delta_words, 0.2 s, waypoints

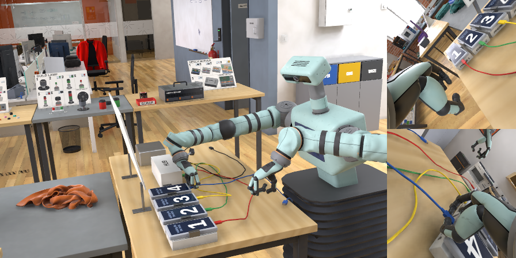R -41 662 1443, 3 99 -13, 49 -13 -86, 1, tips 18 29 90, 19 48 92, 6 38 52. L 188 564 1156, 0 100 0, 96 0 28, 14, tips 14 -21 90, 14 -58 92, 5 -36 63. Base. Camera 696, -2 28 96, 100 5 0

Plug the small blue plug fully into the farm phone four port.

R right 1 down 1 near 1 tipaway 0 open 5t498497501i498501499m500500500 L right 0 tipaway 0 close 1t500500501i500500500m500500500 B500499500
